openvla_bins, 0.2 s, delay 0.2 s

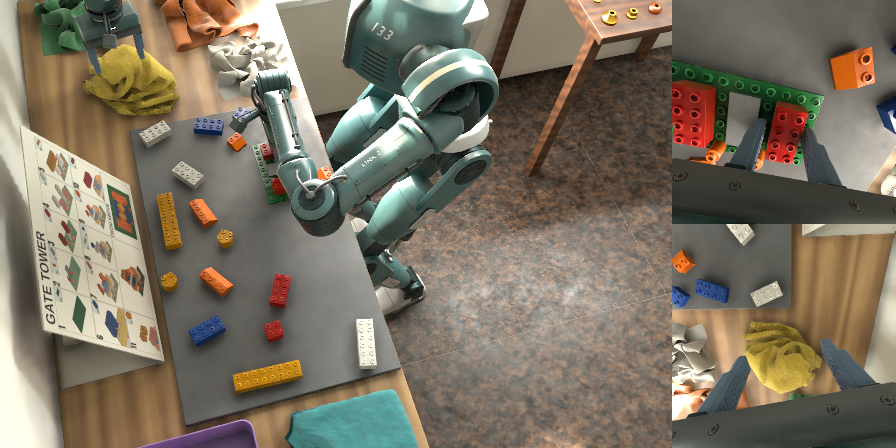R -448 -340 1522, -5 51 86, -88 38 -28, 82. L -135 -170 1647, -4 51 86, -30 -83 47, 42. Base. Camera 1373, 5 -51 -86

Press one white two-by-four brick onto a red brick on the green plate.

128 128 128 128 128 128 191 128 125 122 127 129 127 115 128 128 128
